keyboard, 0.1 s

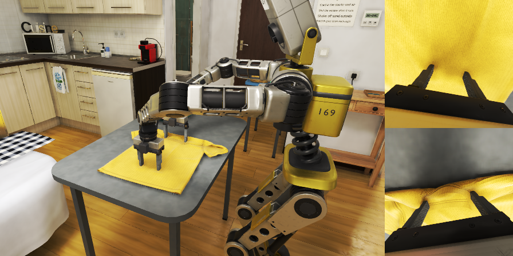R -73 528 1055, -1 100 0, 93 0 -38, 100. L -161 530 807, 0 100 0, 93 0 -37, 70. Base. Camera 545, 1 41 91, 100 -2 0

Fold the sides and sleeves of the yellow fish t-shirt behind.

R> d2 w5
